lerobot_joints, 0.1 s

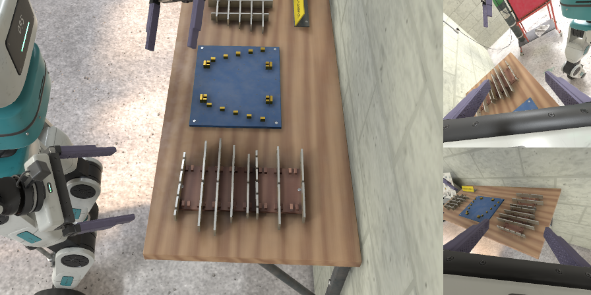R joints -21 46 66 136 -82 88 13, 358 -361 1077, 72 42 -55, 24 -89 -38, 128. L joints 65 39 -46 88 -62 86 -86, 463 64 1057, -20 -81 -55, -78 47 -41, 128. Torso joints 352. Base. Camera 539 -948 1921, 3 62 -79, 100 -7 -2
{"right_j1.pos": -21.3, "right_j2.pos": 46.1, "right_j3.pos": 65.9, "right_j4.pos": 136.4, "right_j5.pos": -81.6, "right_j6.pos": 87.6, "right_j7.pos": 13.3, "right_grip.pos": 100, "left_j1.pos": 64.6, "left_j2.pos": 38.7, "left_j3.pos": -46.3, "left_j4.pos": 88.3, "left_j5.pos": -62.5, "left_j6.pos": 86.3, "left_j7.pos": -85.8, "left_grip.pos": 100, "t1.pos": 351.7, "forward.pos": 0.0, "left.pos": 0.0, "turn_left.pos": 0.0}

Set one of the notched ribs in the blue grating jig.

{"right_j1.pos": -21.3, "right_j2.pos": 46.1, "right_j3.pos": 66.0, "right_j4.pos": 136.3, "right_j5.pos": -81.4, "right_j6.pos": 87.7, "right_j7.pos": 13.2, "right_grip.pos": 100, "left_j1.pos": 64.5, "left_j2.pos": 38.6, "left_j3.pos": -46.4, "left_j4.pos": 88.3, "left_j5.pos": -62.6, "left_j6.pos": 86.1, "left_j7.pos": -85.7, "left_grip.pos": 100, "t1.pos": 351.7, "forward.pos": 31.4, "left.pos": -2.2, "turn_left.pos": -6.3}
